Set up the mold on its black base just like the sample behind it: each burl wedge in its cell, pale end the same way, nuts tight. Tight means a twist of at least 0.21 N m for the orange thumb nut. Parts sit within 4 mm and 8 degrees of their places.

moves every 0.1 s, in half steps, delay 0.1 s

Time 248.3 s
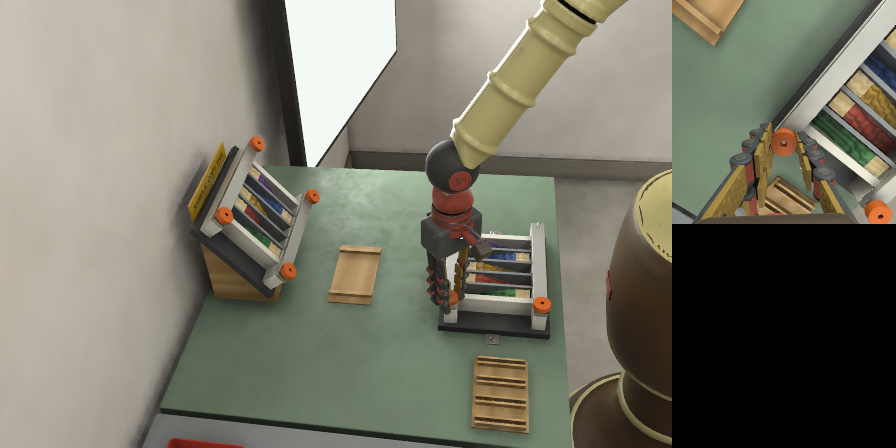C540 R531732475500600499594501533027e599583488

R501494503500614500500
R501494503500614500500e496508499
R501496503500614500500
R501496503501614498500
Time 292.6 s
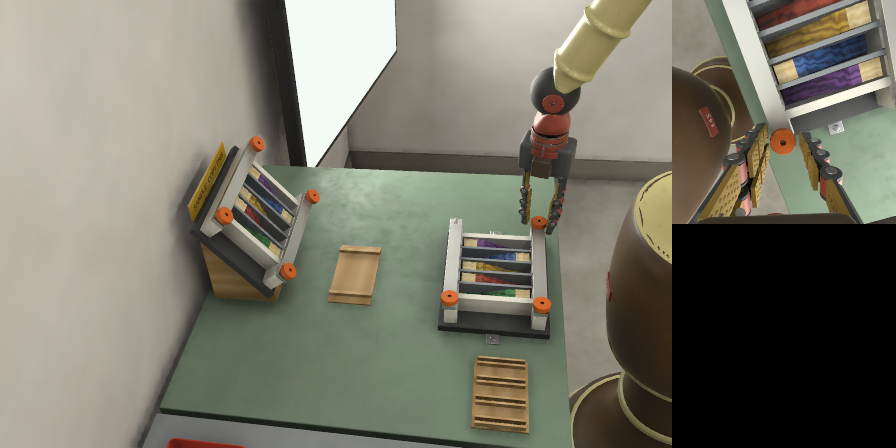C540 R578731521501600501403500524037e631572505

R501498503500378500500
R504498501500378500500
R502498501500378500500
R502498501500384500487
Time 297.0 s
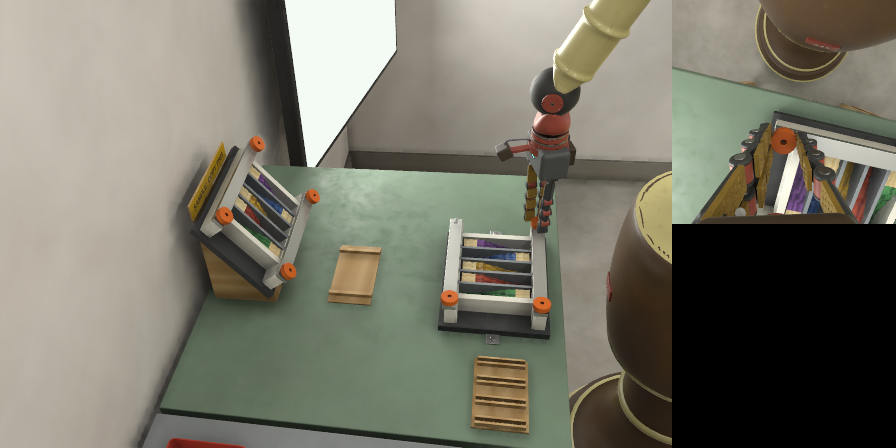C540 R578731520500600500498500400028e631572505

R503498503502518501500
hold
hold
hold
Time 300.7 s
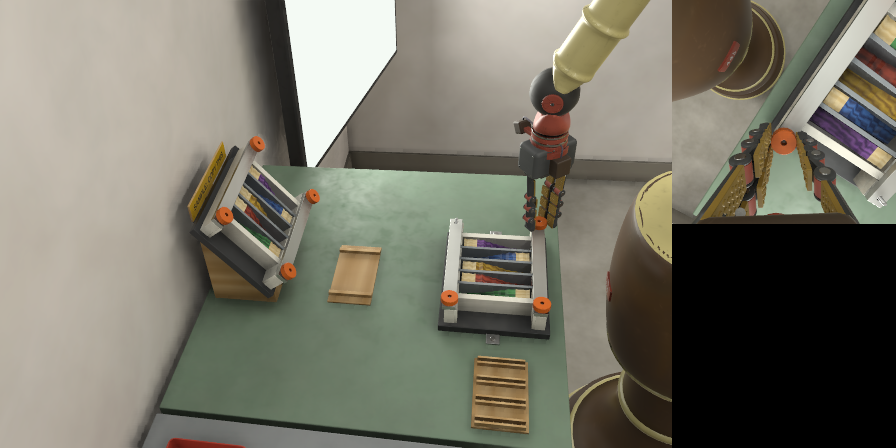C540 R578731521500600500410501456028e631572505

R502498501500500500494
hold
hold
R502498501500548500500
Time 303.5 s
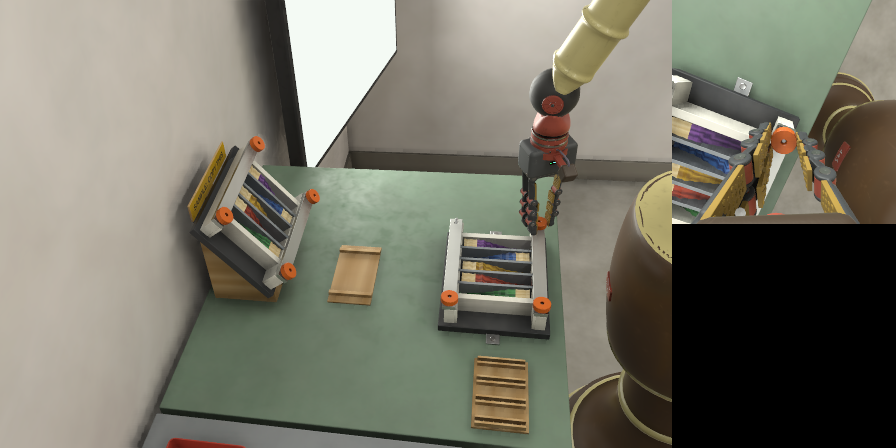C540 R579731521501600499599499515028e630572505

R500496500499576502500
hold
R499496497500506500500
hold
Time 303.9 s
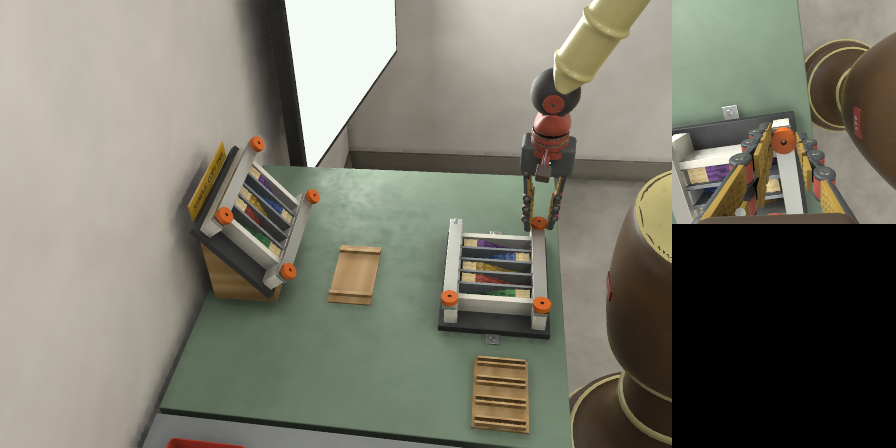C540 R579731520500600499596500472028e630572505

hold
R502498501500500500500
hold
hold
hold
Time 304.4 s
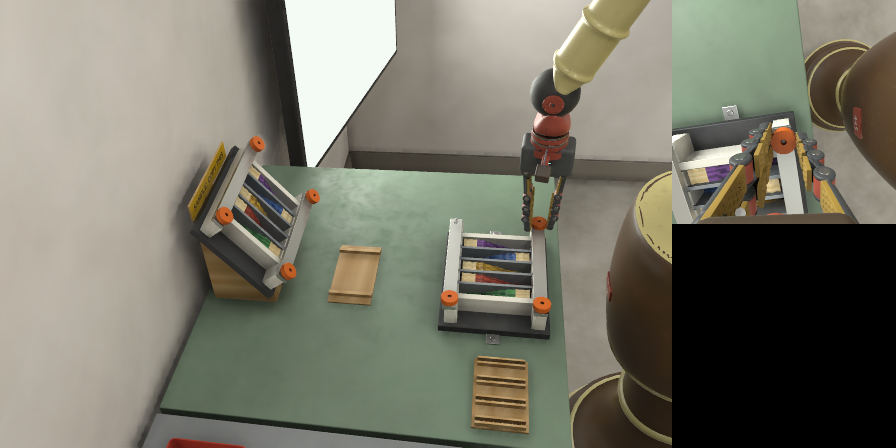C540 R579731520500600500596500472027e630572505

R503498499500500500514
R503498499500500500509
hold
hold
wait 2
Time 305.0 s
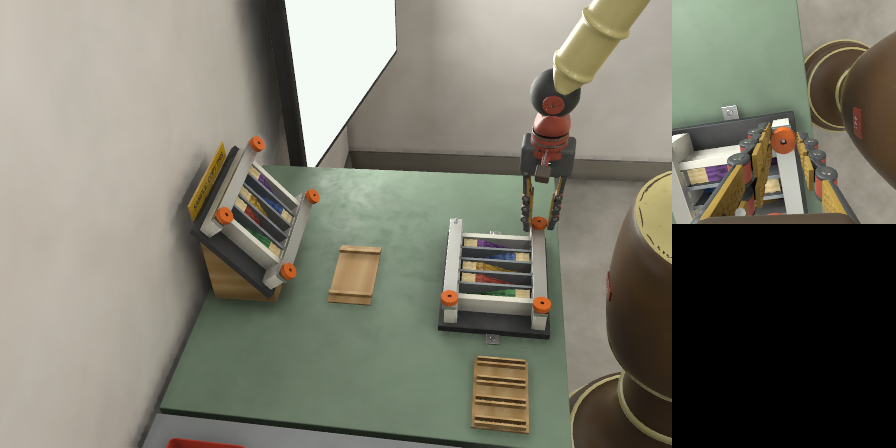C540 R579731520500600500596500472037e630572505

hold
hold
R501482503499498502508
R494470504500494500500
R471464515503480499500
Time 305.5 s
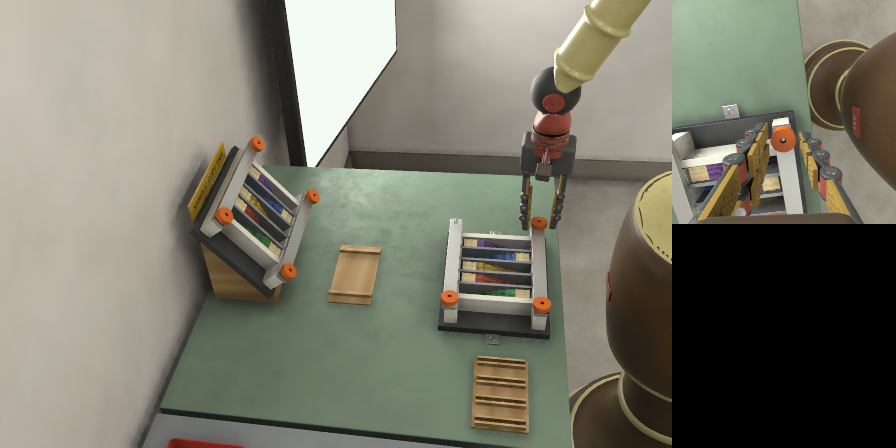C540 R579728521499600500596500473037e633571504

R444470528507464498500
R414480540509444499500
R394492547511430500500
R387500553514422503500
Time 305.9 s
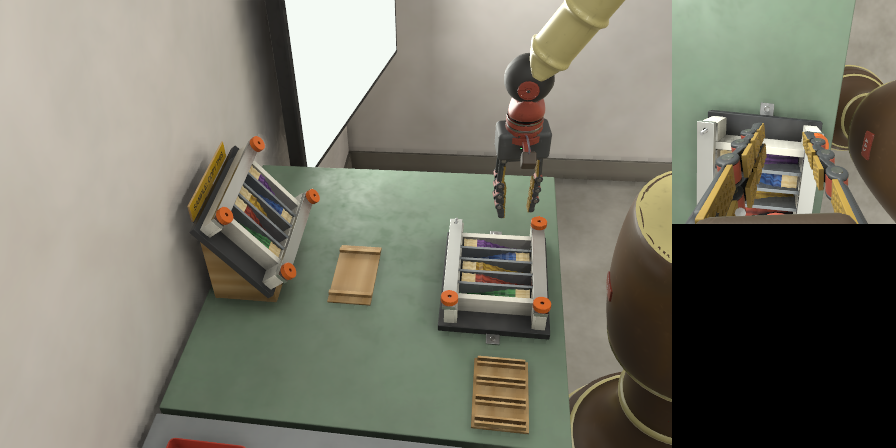C540 R565724527500600504600500504045e628571506

R387500555512422507500
R389498554512422509500
R388496551512422509500
R386498552511420511500
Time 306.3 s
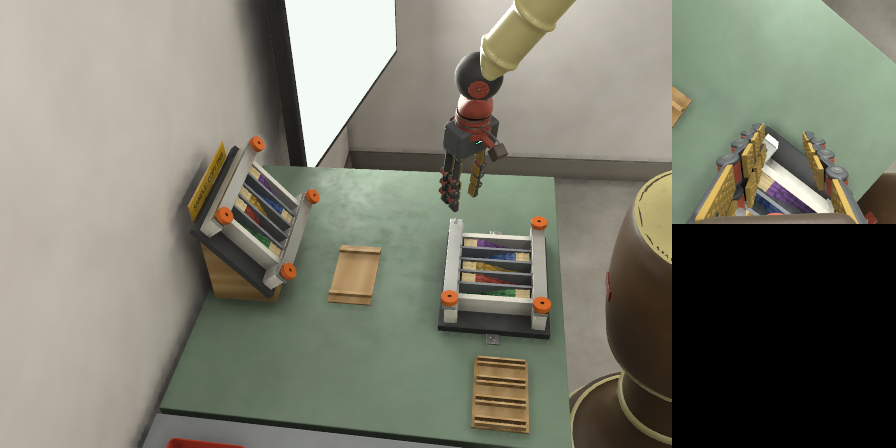C540 R538725539491599511578500563045e610577511

R382498555509422514500
R389498556507424516500
R394498553507426516500
R398500553505430515500
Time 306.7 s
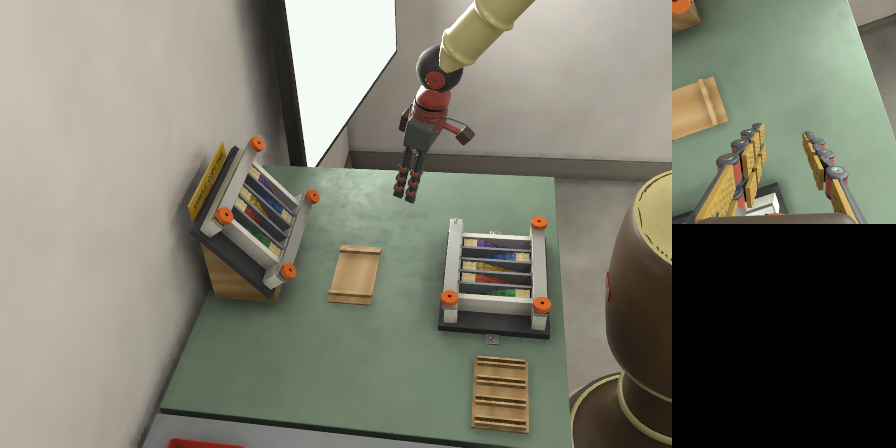C540 R513725550478597507532501595045e599584519

R403500553503432514500
R398498553501430515500
R393496551500426517500
R389496549498426516500
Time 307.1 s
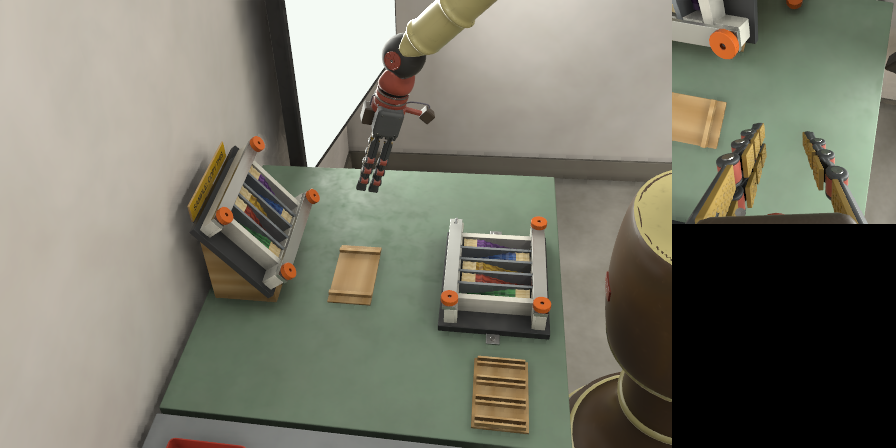C540 R491726561469595493481501598045e588595530

R387496549497430514500
R385498544496444511500
R383504532496466509500
R383508515498486506500
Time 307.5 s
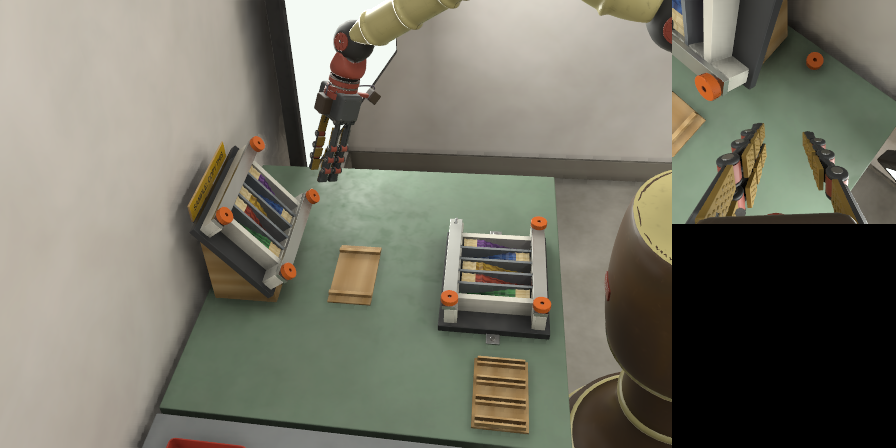C540 R466727570469593478444502583045e572615541

R386512495
R393518476
R405526463
R424524462
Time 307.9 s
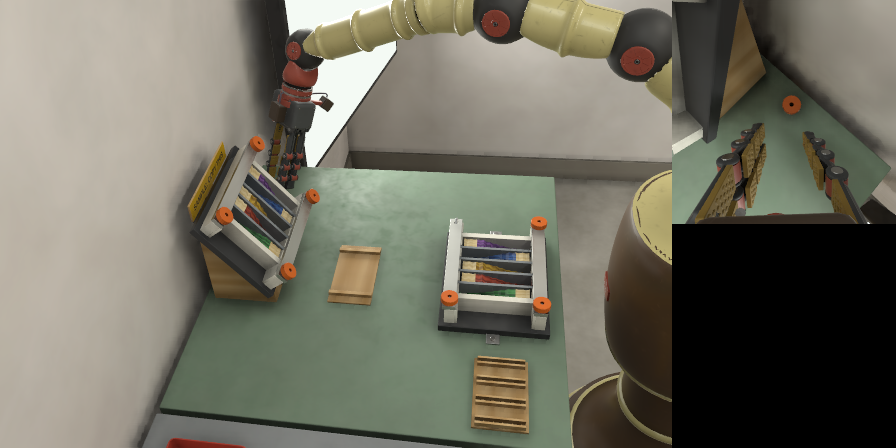C540 R443732567470592477442502582045e558637541

R452516475
R475504488
hold
hold
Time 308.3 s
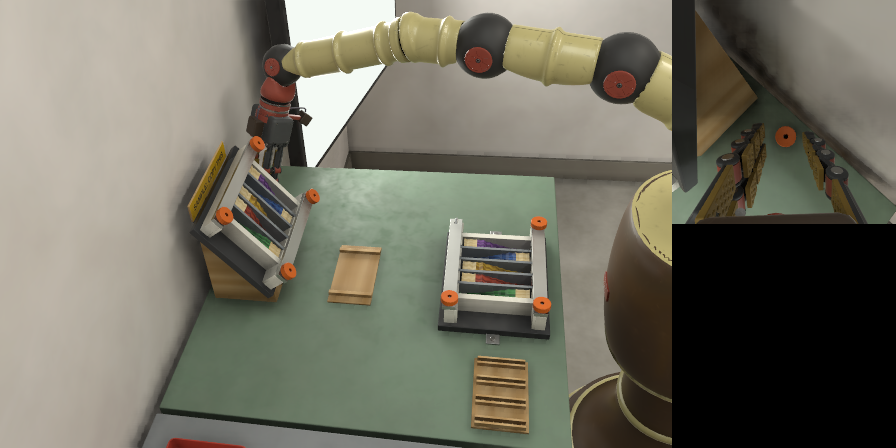C540 R436734563469592477443501582045e554646540

hold
R503498497
hold
hold
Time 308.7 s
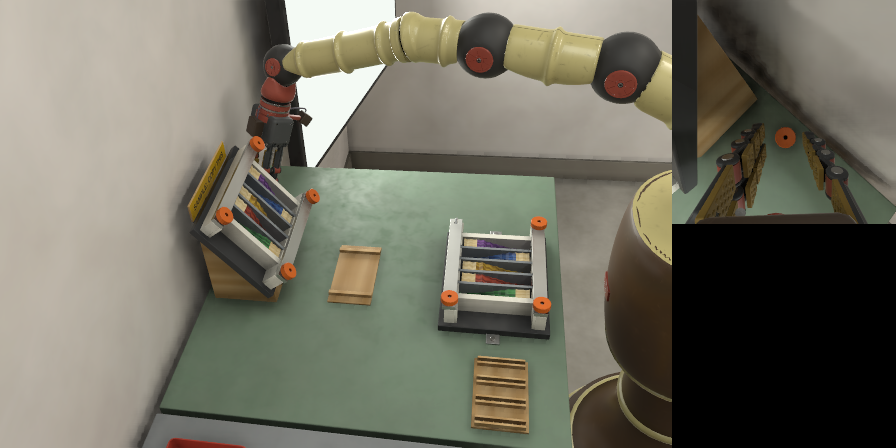C540 R436735563468592477443501582045e554646539

R506496496
hold
hold
hold
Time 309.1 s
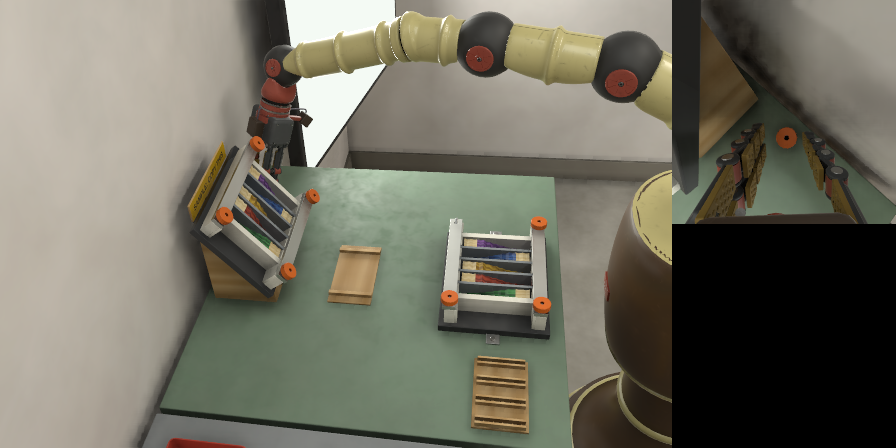C540 R436735563468592477443501582045e554646539

R503508499
R500522500
R502534501
R501534503502500501500
R504528501
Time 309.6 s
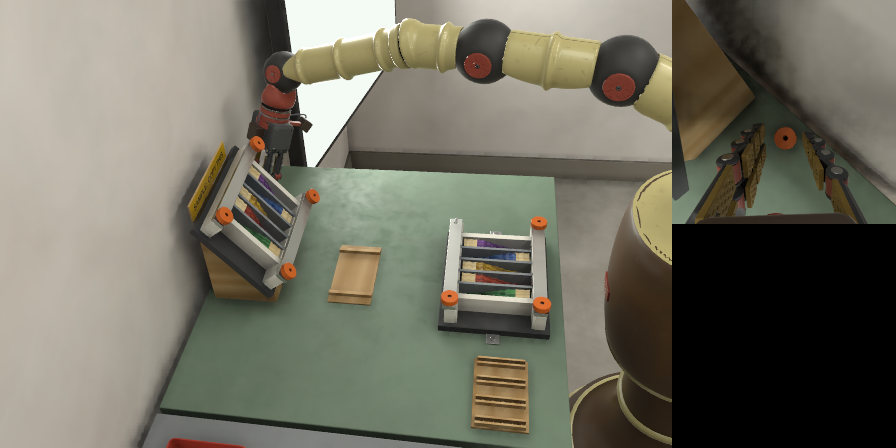C540 R435740563469592477443501582045e553651540

R503516499
R503504499
hold
hold
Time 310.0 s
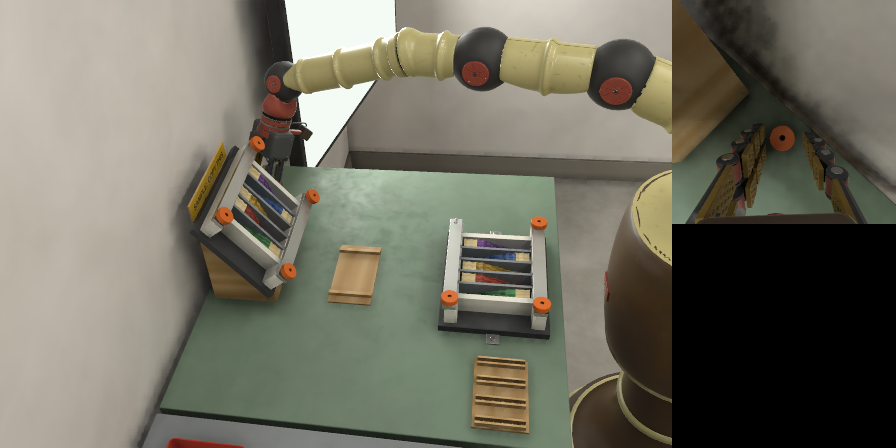C540 R435744564468592478443500582045e553653540

R505496498500500500473
hold
hold
hold
hold
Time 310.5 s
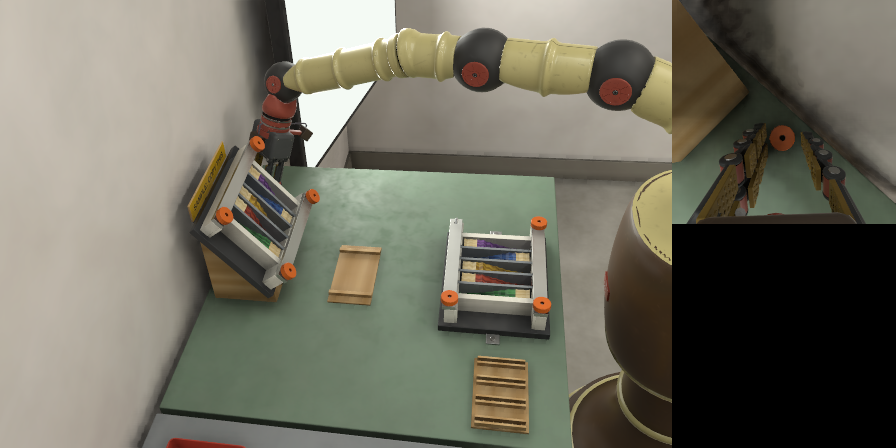C540 R435744564469592478443501582034e553653540

hold
hold
hold
hold
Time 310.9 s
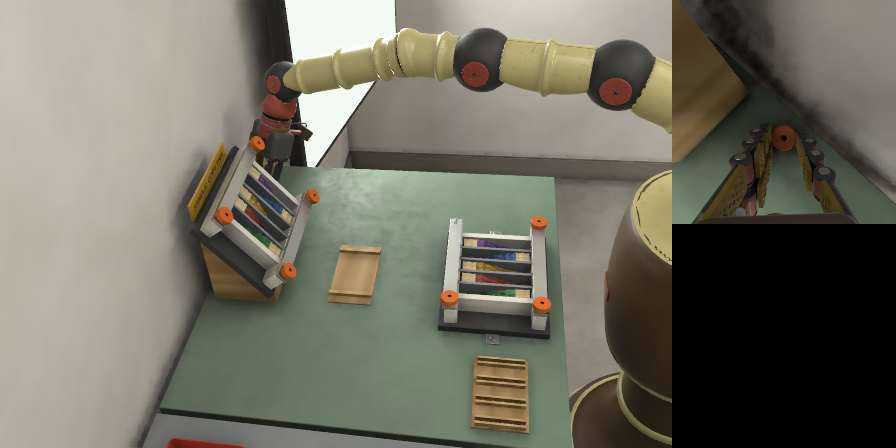C540 R435744564469592478443501582027e553653540

hold
hold
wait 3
R505494498
hold
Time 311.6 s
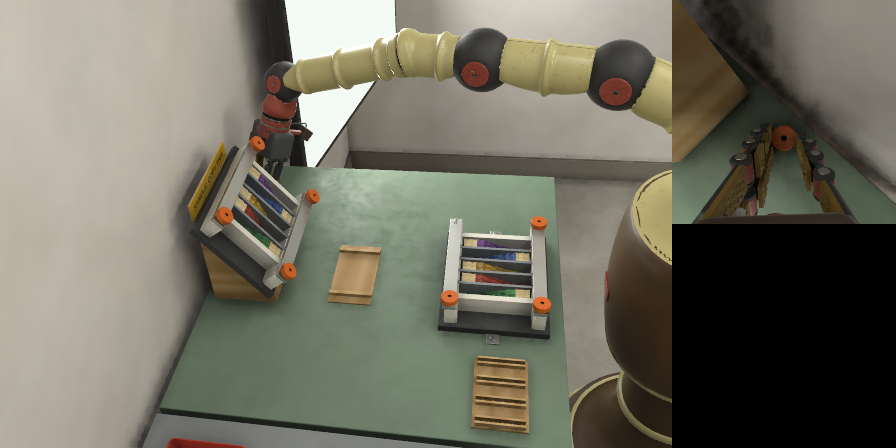C540 R435744564469592478443501582027e553653540

hold
hold
R509478499
R518460503
R542444514
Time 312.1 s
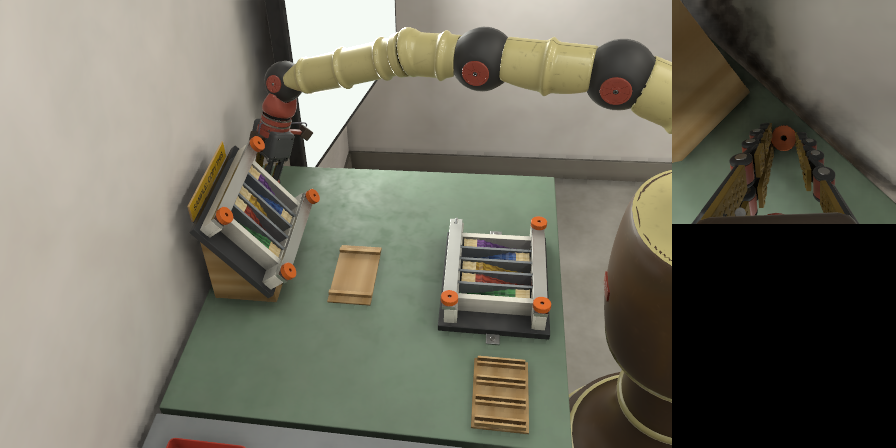C540 R436742564468592478443500582027e554648540

R567444526
R588448527
R604456521
R613462507501496498500
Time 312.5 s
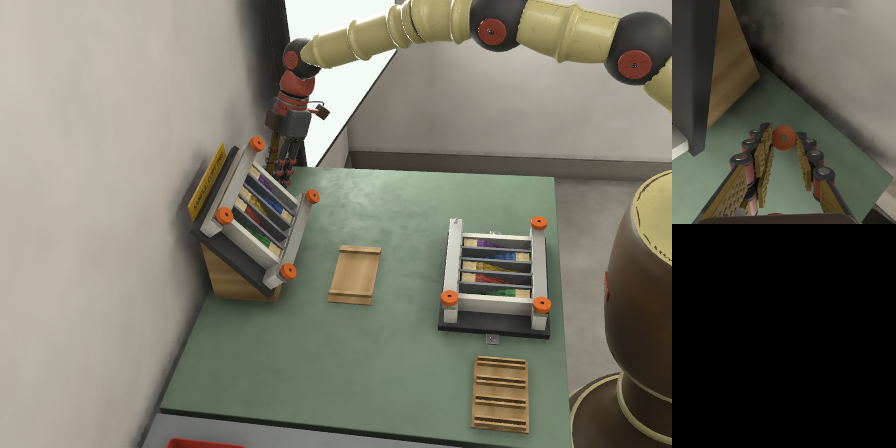C540 R450732569467592478443500582027e565626542

R619466486501492498500
R623470464499486497500
R625478447499480497500
R622482440499476497500
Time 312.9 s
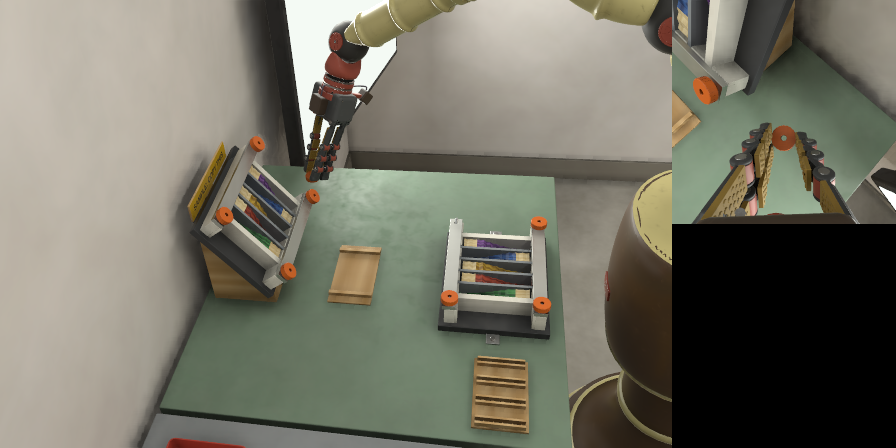C540 R475725566468592476438499578027e581606538

R614488437500474496500
R611490435500472496500
R612490432499472497500
R615488430499474497500
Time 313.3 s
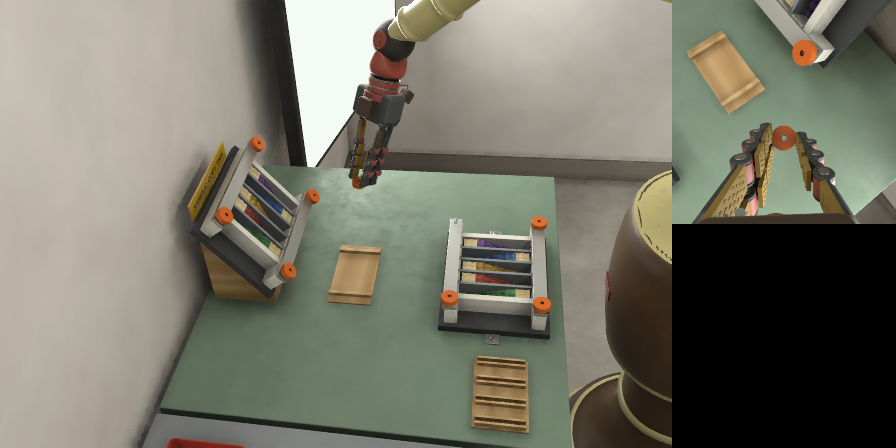C540 R499723553474592471425499566027e594594531

R616488433499474497500
R617492436499474497500
R616496438499474497500
R608498441499478497500
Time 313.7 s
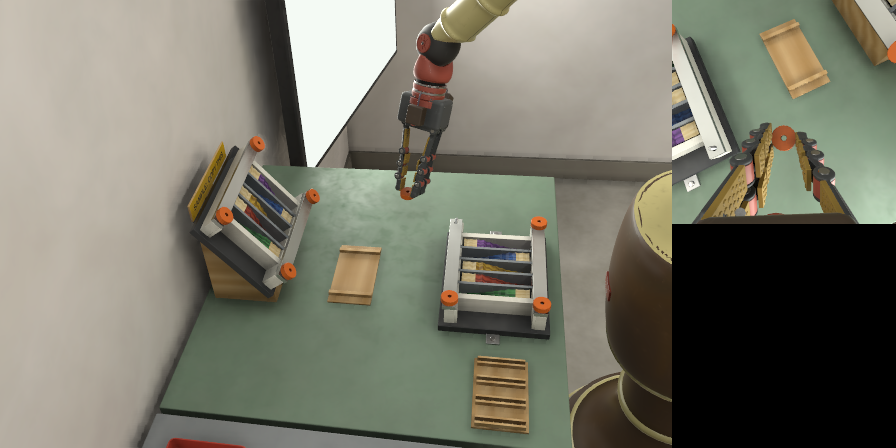C540 R524722540479592467415499552027e608585524

R587500452499484497500
R560506467499488497500
R532512482
R514514491
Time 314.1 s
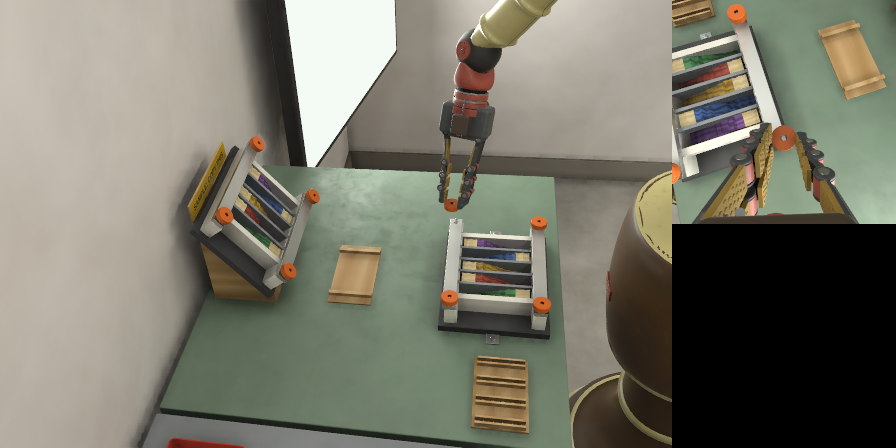C540 R540723531483592465410500543027e614582520

hold
hold
hold
hold
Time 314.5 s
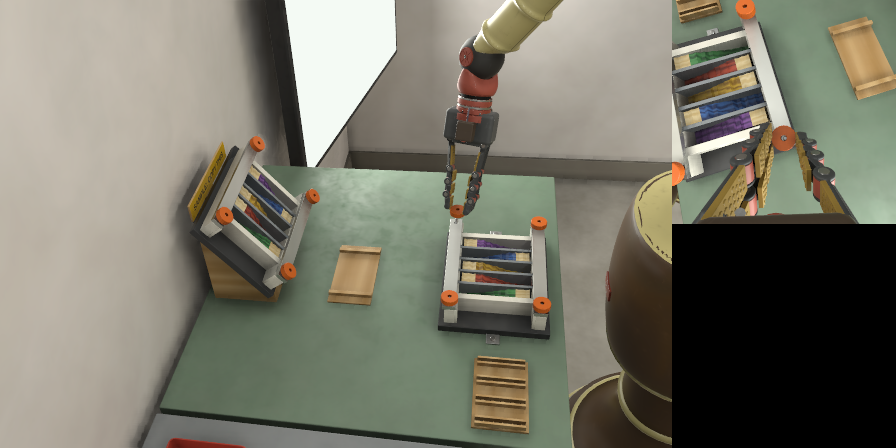C540 R541725530484592465409500542027e614582521

hold
R500498500
R497498501
R497498501
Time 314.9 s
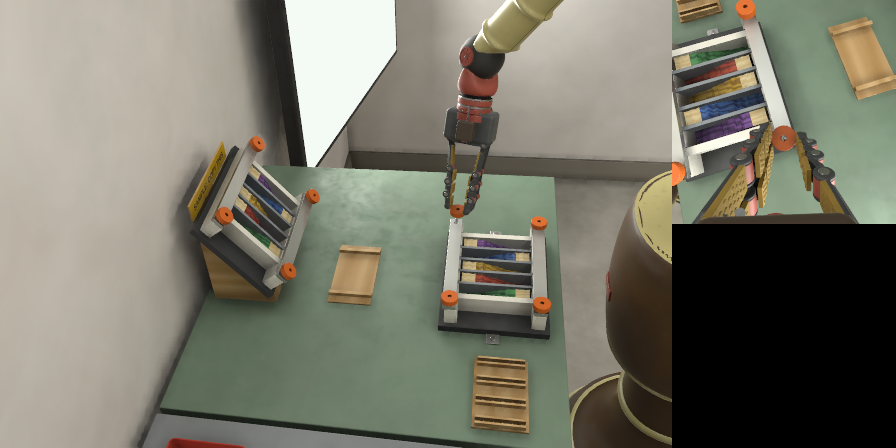C540 R540725530484592465409500542027e614582521

hold
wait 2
R503500499
R503502499
R501504498
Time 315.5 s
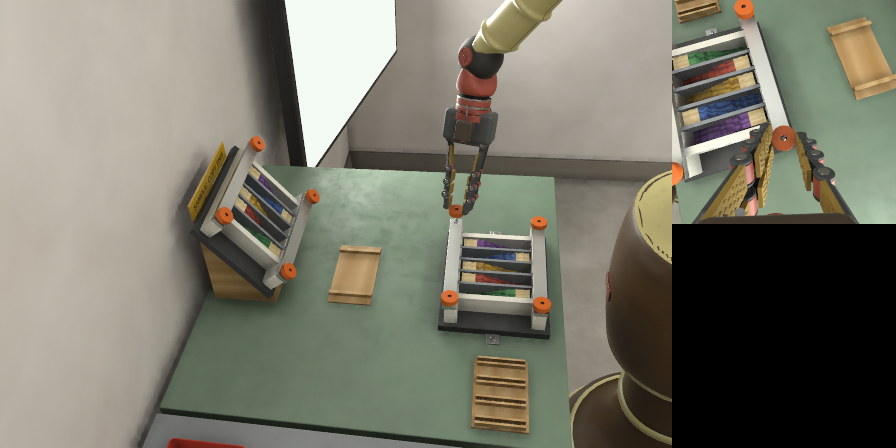C540 R540725530484592465409500542027e613583521

R501508498
R503510499
R502510501
R502508501
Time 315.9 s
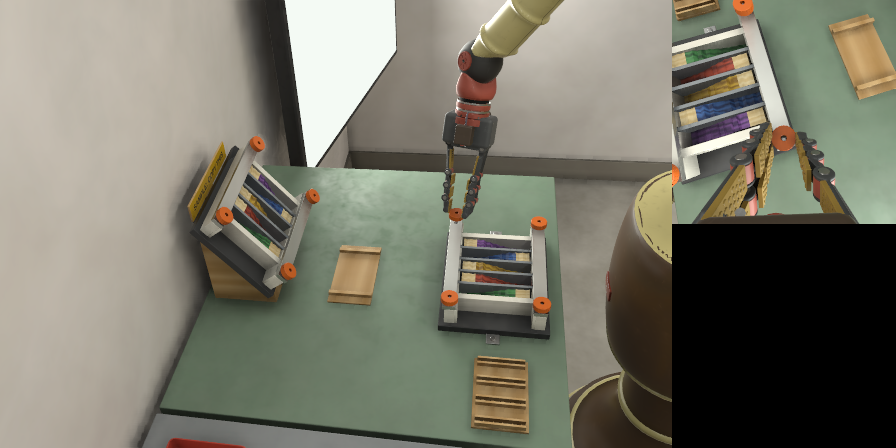C540 R540727530484592465409500542027e612584521

R503510499
R501508498
R501506498
R503496499
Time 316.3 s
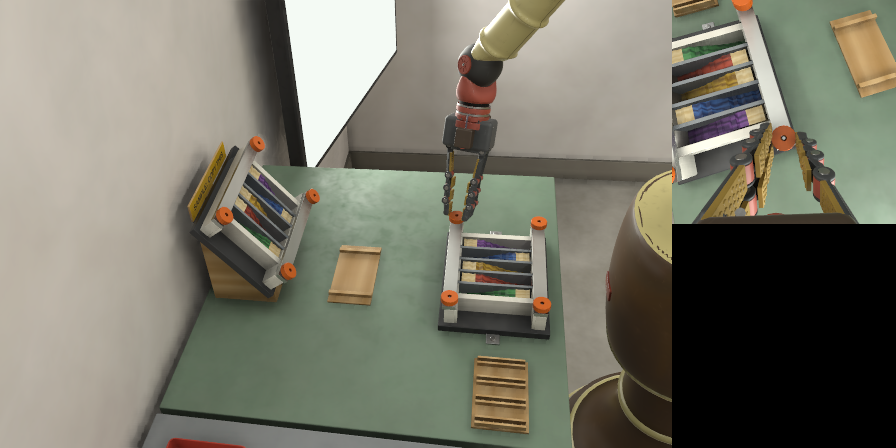C540 R540729530484592465409500542027e611584522

hold
hold
hold
hold
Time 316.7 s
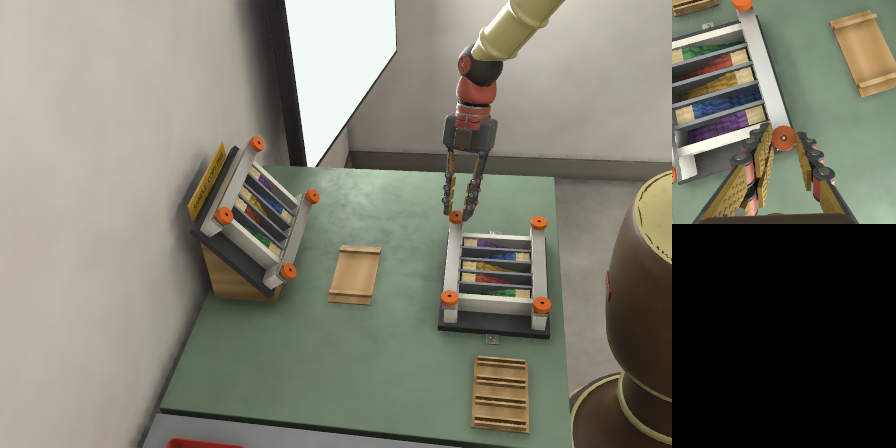C540 R540729530484592465409500542027e611584522

hold
R501498498500500500514
R501498498499500502511
hold
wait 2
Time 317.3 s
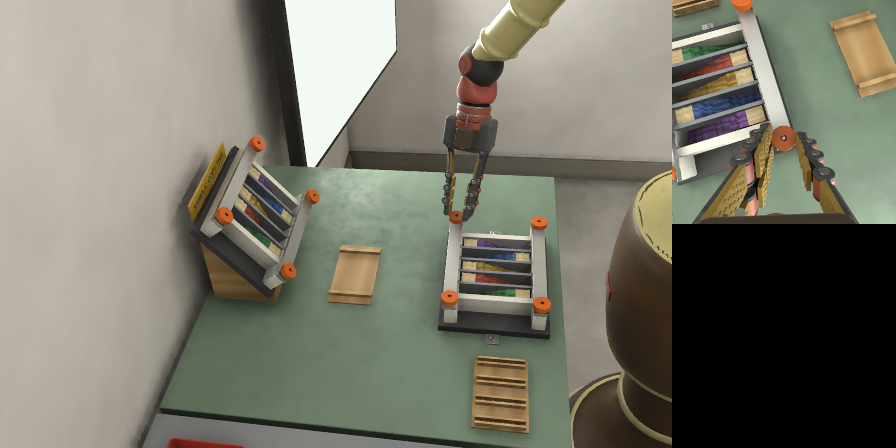C540 R540729530484592464409500542030e611584522

hold
R503496499503500499500
R501498496514500492500
R498500493527500487500
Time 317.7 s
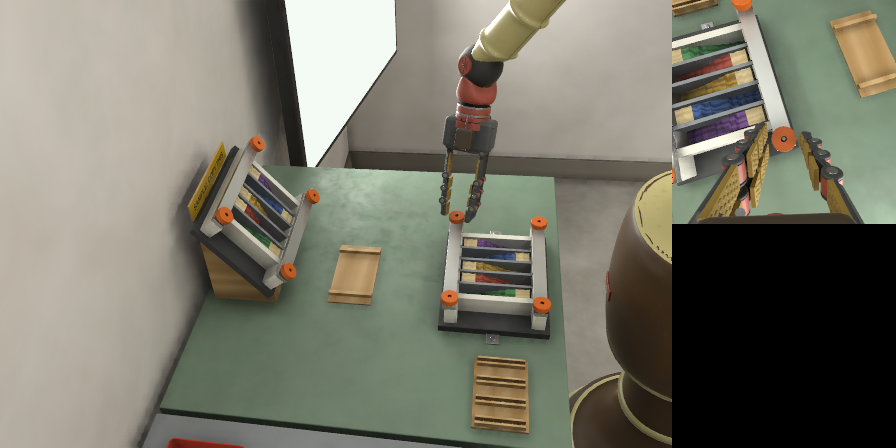C540 R540729530486594468409500542038e611584521

R497500492534500485500
R496500494534500485500
R498502495534500485500
R500504496531500486500
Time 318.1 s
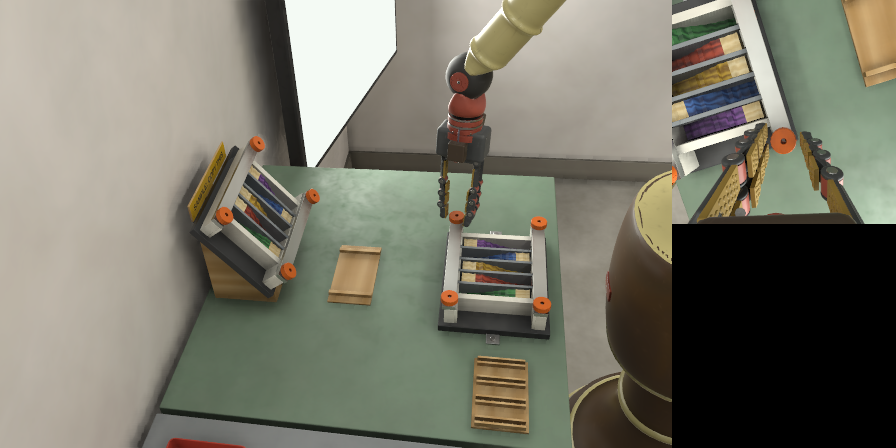C540 R539730529496600491409500542038e608581513

R501500498521500491500
hold
R501496503
R501496503500500500483
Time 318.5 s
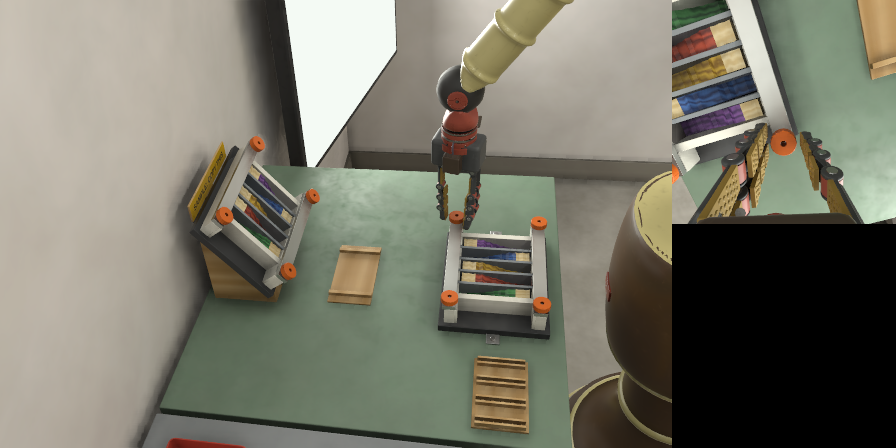C540 R539730528500600500409500542038e607581511

hold
hold
hold
hold
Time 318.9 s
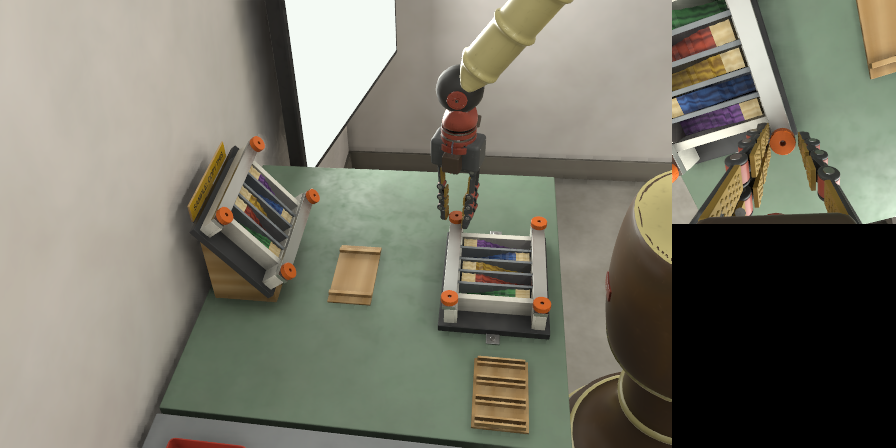C540 R539730528501600500409501542028e607582511

hold
hold
hold
R499498502499500502490
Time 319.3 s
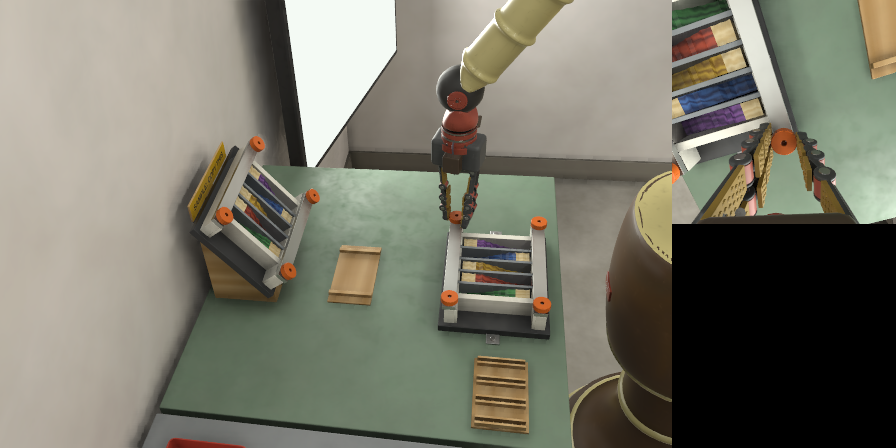C540 R539730528501600500409500542028e606582511

hold
hold
hold
hold
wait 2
